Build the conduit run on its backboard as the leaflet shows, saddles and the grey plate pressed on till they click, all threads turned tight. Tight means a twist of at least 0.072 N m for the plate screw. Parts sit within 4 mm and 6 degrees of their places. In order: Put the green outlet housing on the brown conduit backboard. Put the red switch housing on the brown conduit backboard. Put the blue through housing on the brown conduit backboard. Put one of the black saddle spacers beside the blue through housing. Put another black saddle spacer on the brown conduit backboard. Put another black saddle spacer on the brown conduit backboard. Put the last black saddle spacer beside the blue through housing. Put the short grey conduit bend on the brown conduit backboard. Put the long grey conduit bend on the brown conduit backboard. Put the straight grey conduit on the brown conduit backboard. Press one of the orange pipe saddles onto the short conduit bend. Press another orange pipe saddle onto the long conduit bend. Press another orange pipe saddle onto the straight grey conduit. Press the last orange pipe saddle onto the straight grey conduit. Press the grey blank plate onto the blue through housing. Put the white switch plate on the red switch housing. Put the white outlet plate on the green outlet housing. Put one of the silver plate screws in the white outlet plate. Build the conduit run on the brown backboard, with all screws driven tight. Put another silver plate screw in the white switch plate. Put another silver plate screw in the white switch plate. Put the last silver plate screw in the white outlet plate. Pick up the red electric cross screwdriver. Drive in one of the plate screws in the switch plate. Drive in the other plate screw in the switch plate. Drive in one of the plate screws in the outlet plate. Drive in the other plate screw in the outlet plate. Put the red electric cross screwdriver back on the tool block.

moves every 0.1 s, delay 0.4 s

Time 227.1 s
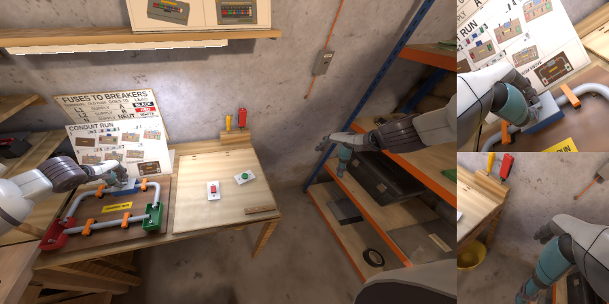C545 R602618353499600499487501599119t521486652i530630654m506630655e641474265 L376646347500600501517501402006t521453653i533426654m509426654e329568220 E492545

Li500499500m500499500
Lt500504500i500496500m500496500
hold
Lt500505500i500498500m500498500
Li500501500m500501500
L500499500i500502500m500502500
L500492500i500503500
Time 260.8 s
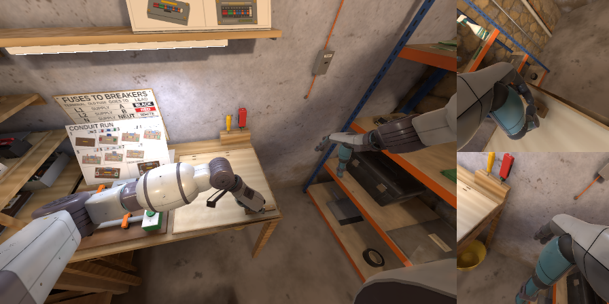C545 R602619353499600499487501599119t521486652i530630654m506630655e642475265 L521657322507598520406500535000t524453633i527430635m509446583e387610292 E492545

L499483500
L495476500500499500500
L489475500499497500500
L478477500499495500500
L468481500499493500500
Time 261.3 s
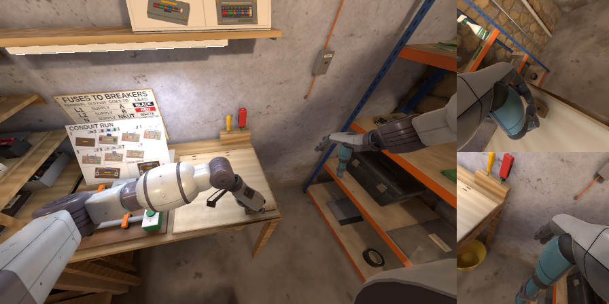C545 R602619353499600499487501599119t521486652i530630654m506630655e642475265 L521656322507598520406500535000t524453633i527430635m509446579e387610293 E492545

L461488500499491500500
L460492501500490499500
L460496500500490499500
L460498500499490500500
L460499501499490500500e467486471
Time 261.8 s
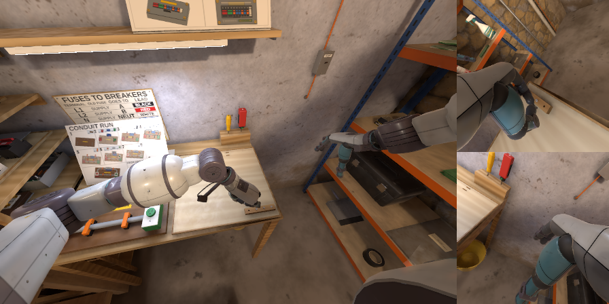C545 R602619353499600499487501599119t521486652i530630654m506630655e642475265 L512645322506598520404500529000t524453633i527430635m509444579e379604291 E492545

L460500501499490500500e468484470
L460501500500491500500
L460500500500491500500
L459501500500490500500
L459500500500490500500
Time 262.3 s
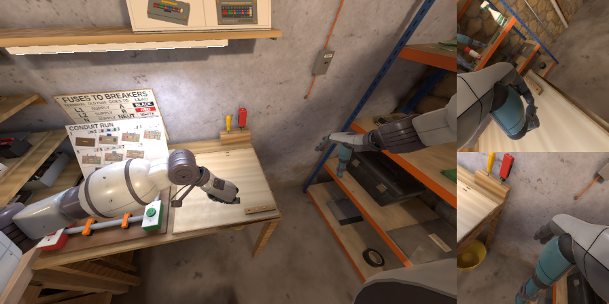C545 R602619353499600499487501599119t521486652i530630654m506630655e642475265 L492642322504598520401501512000t524453633i527430635m509444579e361599276 E492545

L460500500499490500500
L460500501499491500500
L460500501500491500500
L459501500500490500500
L459501500500490500500
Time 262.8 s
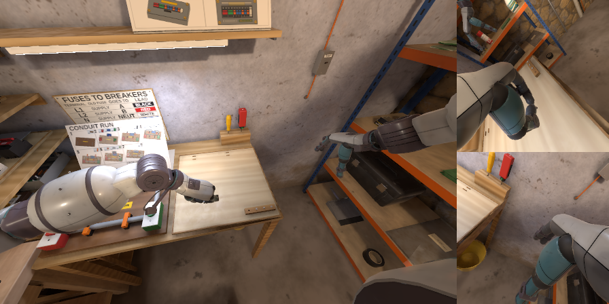C545 R602619353499600499487501599119t521486652i530630654m506630655e642475265 L472642323501598520400502495000t524453633i527430635m509444579e347591259 E492545

L459500501500490499500
L460501500500490500500
L460501500500490500500
L460502500500491500500
L460503501500491500500
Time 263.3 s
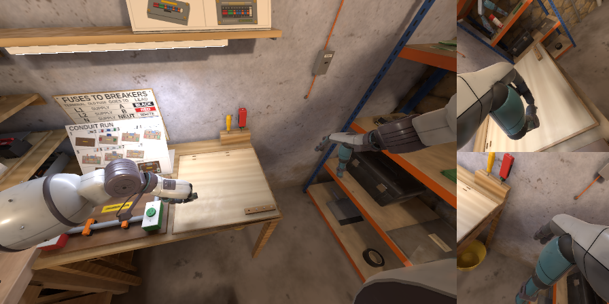C545 R602619353499600499487501599119t521486652i530630654m506630655e642475265 L451642323498598519402502478000t524453633i527430635m509444579e336581242 E492545

L462505501500492500500
L466507500500494500500
L475508500
L485509500500498500500
L493507500
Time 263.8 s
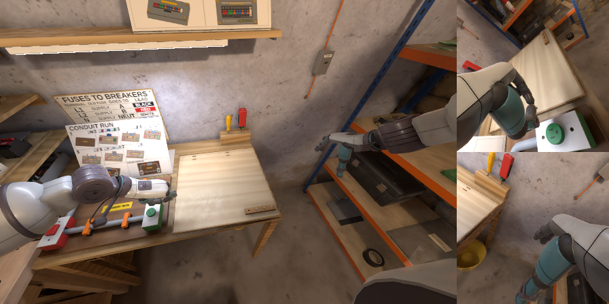C545 R602619353499600499487501599119t521486652i530630654m506630655e642475265 L431643323495598519407503463000t524453633i527430635m509444579e330570227 E492545

hold
hold
hold
hold
hold
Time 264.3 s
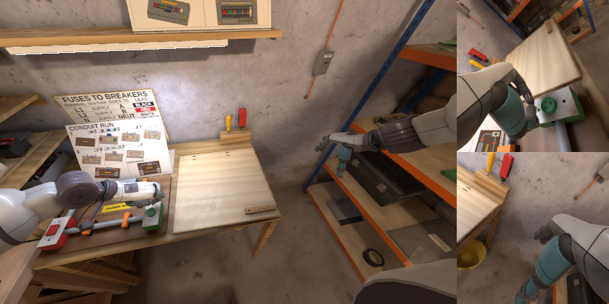C545 R602619353499600499487501599119t521486652i530630654m506630655e642475265 L419647323495598518410503457000t524453633i527430635m509444579e329565220 E492545

L500501501
L499502501501500499500t500497498i501504498m500500499
L499504500
L499504500502500500500
L500505500
L500505500
L500504500
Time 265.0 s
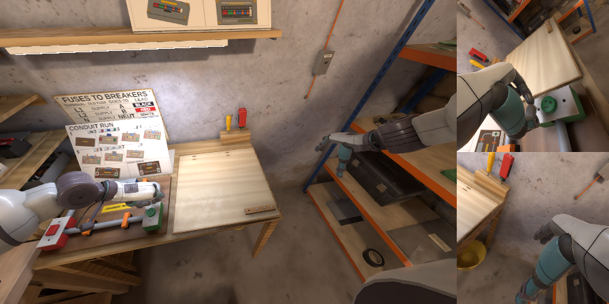C545 R602619353499600499487501599119t521486652i530630654m506630655e642475265 L419647323495598519410504457000t524453633i527430635m509444579e329565220 E492545

L500502500
L500501500
L500502499
hold
L500500500
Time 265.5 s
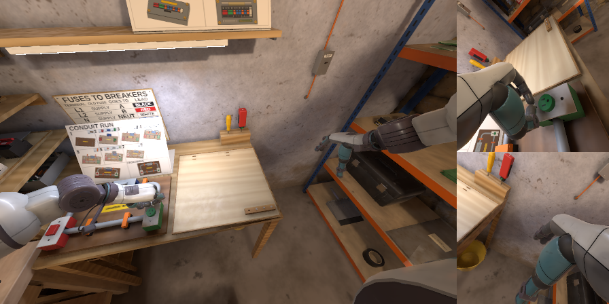C545 R602619353499600499487501599119t521486652i530630654m506630655e642475265 L419649323495598521410505457000t524453633i528431635m509444578e329565220 E492545

hold
hold
hold
hold
hold
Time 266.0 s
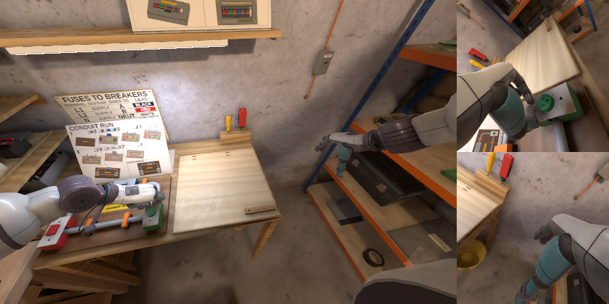C545 R602619353499600499487501599119t521486652i530630654m506630655e642475265 L419650323495598521410504457000t524453633i528431635m509444578e329565220 E492545

hold
hold
hold
L499501501
L499501500
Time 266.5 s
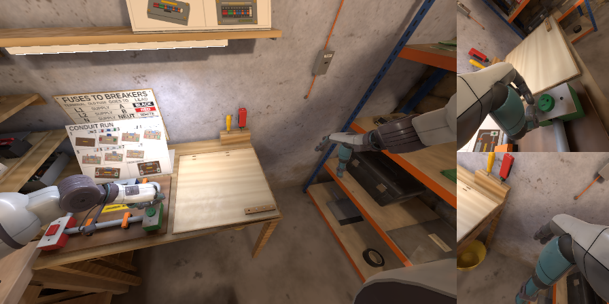C545 R602619353499600499487501599119t521486652i530630654m506630655e642475265 L419650323495598521410504457000t524453633i528431635m509444578e329565220 E492545

hold
L499501498
L500500499
L501500499
hold
L501501500
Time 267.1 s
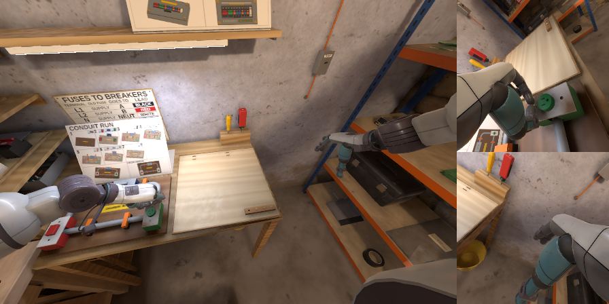C545 R602619353499600499487501599119t521486652i530630654m506630655e642475265 L419650323495598521410505457000t524453633i528431635m509444578e329565220 E492545

L501501501
hold
L500500502
hold
L499500501
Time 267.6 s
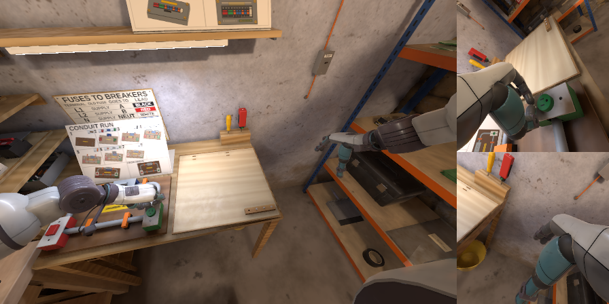C545 R602619353499600499487501599119t521486652i530630654m506630655e642475265 L419650323495598521410504457000t524454633i528431634m509444578e329565220 E492545

L499500499
hold
hold
hold
L500497500
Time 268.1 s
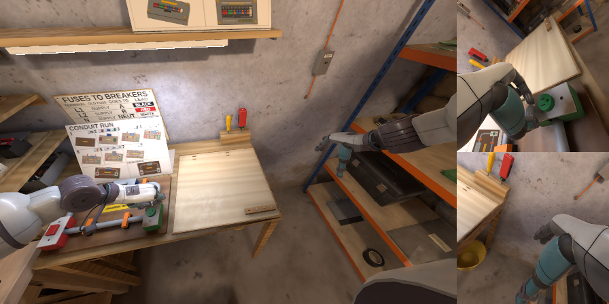C545 R602619353499600499487501599119t521486652i530630654m506630655e642475265 L419650324495598521410504457000t524453633i528431635m509444578e329566220 E492545

L500493500
L500491500
L500492500
L501495500
hold
hold
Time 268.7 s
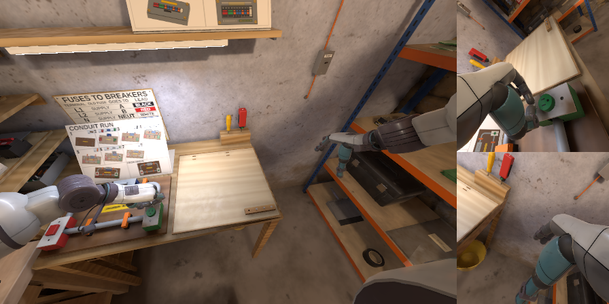C545 R602619353499600499487501599119t521486652i530630654m506630655e642475265 L419649323495598521410504457000t524453633i528431635m509444578e329565220 E492545

hold
L500500501498500500500
L499502501495500500500
L499503502492500500500
L499504503491500501500
L500504503493500501500
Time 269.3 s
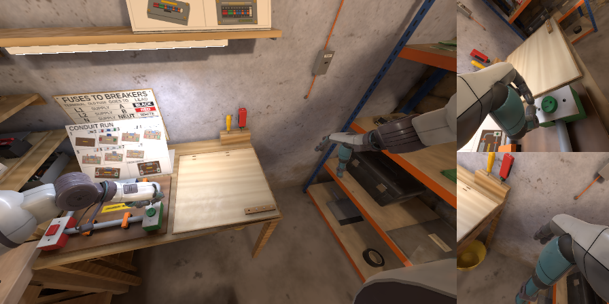C545 R602619353499600499487501599119t521486652i530630654m506630655e642475265 L419647323495598521410504457000t524453633i528431635m509444578e329564219 E492545

L501505501
L500505499
hold
L501502499
hold
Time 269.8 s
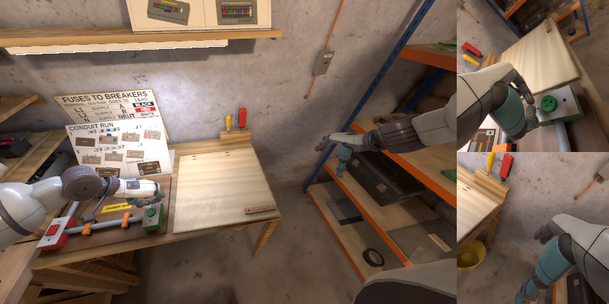C545 R602619353500600499487501599119t521486652i530630654m506630655e642475265 L419648324494599509410499457000t524453633i528431635m509444578e330568224 E492545

hold
L500501501
L500502500
L500503500
hold
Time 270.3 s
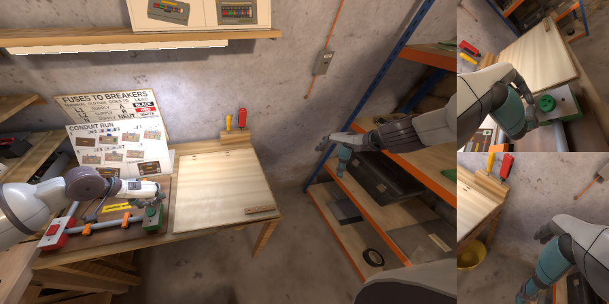C545 R602619353499600499487501599119t521486652i530630654m506630655e642475265 L419650324494599509410498457000t524453633i528431635m509444578e330569225 E492545

L500501500
Lt501496499
hold
Li500502499
hold
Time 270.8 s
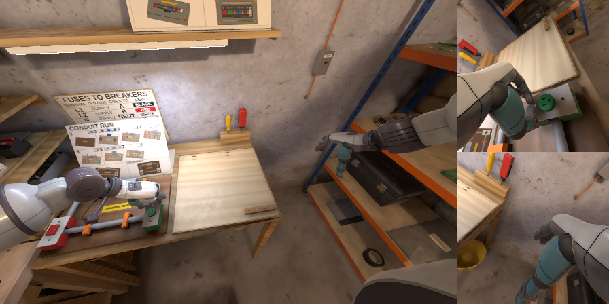C545 R602619353499600499487501599119t521486652i530630654m506630655e642475265 L419651324494599509410498457000t524454633i528432634m509444578e330569225 E492545

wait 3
Lt501497498
Lt500499500i500501500
Lt500501500i500499500
hold
Lt500501500i500498500
Lt500502500i500498500
Lt500504500i499496500m500501504
Lt500505500i499495501m500502508
Li499495501m500501510
Lm500501509
Lm500500506
Lt501500500m500500504
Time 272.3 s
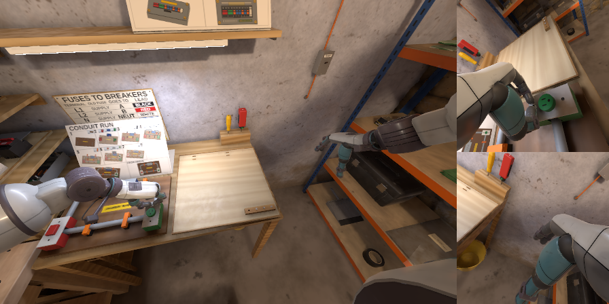C545 R602619353499600499487501599119t521486652i530630654m506630655e642475265 L419651324494599509410498457000t524456633i527429634m509444579e330569225 E492545

L501498500
L504489500500501500500
L511480500500502500500
L529480501501505500500
L547486502501509500500
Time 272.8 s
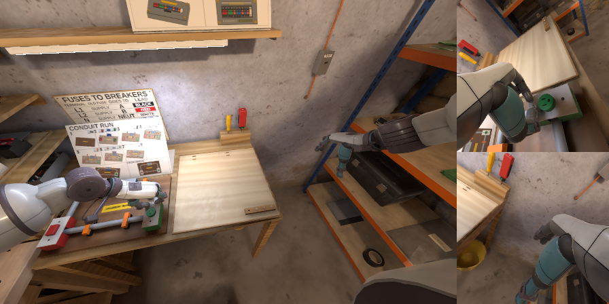C545 R602619353499600499487501599119t521486652i530630654m506630655e642475265 L419651324494599509410498457004t524460633i526424635m509446592e330569225 E492545

L558494503501512501500
L559497503501513501500
L560500503502513500500e522532545
L560501502502513500500e525530546
L560502502502513500500e528530547
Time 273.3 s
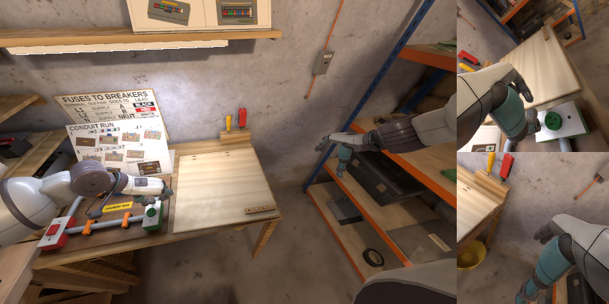C545 R602619353500600499487501599119t521486652i530630654m506630655e642475266 L430644324495599510407499463004t524460633i526424635m509446592e332573231 E492545

L560503501502513500500e532529547
L560503502502513499500
L560502503502513499500
L560502502502513499500
L560502502502513500500
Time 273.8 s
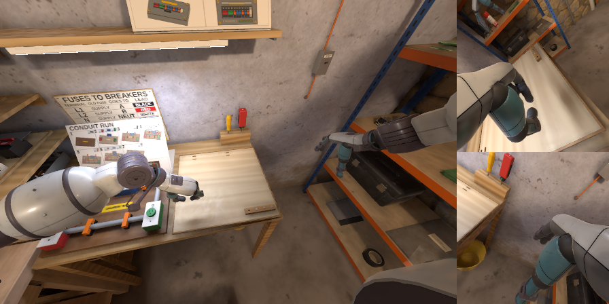C545 R602619353500600499487501599119t521486652i530630654m506630655e642475265 L460644325496599514401499485004t524460633i526424635m509446592e343589253 E492545

L560502502502513499500
L560503502502513499500
L559504502502513499500
L559505502502513499500e549509537
L556511502501512499500
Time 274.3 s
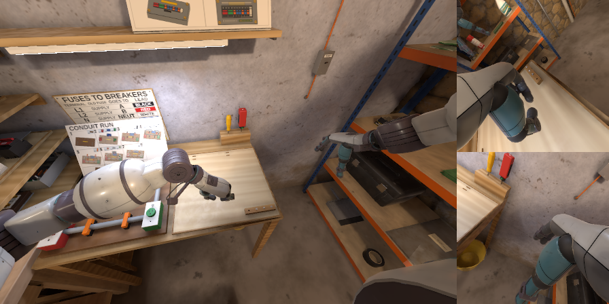C545 R602619353500600499487501599119t521486652i530630654m506630655e642474265 L491645326500598518400499508004t524460633i526424635m509446592e363602276 E492545

L552516502501510499500
L537520501501507499500
L521519500
L507512500
hold
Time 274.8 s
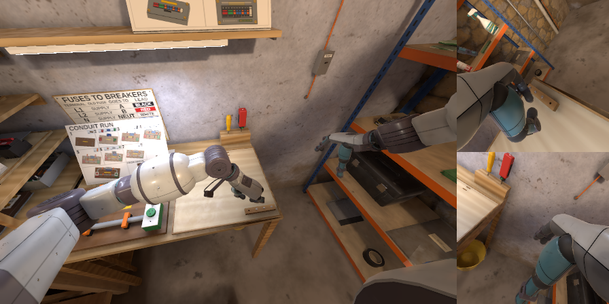C545 R602619353500600499487501599119t521486652i530630654m506630655e641474265 L521648327505598519405499530004t524460633i526424635m509446592e388608295 E492545

L499500500
hold
hold
L497506493
L493512487
